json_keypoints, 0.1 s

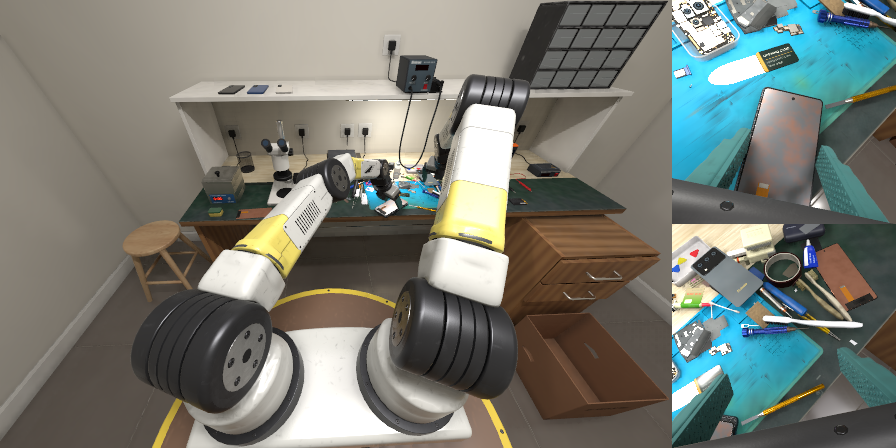R 796 -483 141, 44 -31 -84, -57 -82 0, 110. L 810 -305 35, 34 -45 -83, -80 -60 1, 70. Camera -49 -6 660, 75 -3 -66, -4 -100 0
{"right": {"points": [742.8, -446.6, 242.2, 832.9, -430.2, 141.1, 758.9, -536.5, 140.9]}, "left": {"points": [769.8, -250.4, 134.3, 774.6, -331.7, 35.3, 846.1, -277.4, 34.9]}}

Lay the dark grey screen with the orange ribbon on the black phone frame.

{"right": {"points": [743.0, -446.4, 242.0, 833.2, -429.7, 141.0, 759.0, -536.5, 140.8]}, "left": {"points": [769.9, -248.6, 134.8, 777.8, -327.4, 35.9, 843.0, -277.9, 35.4]}}
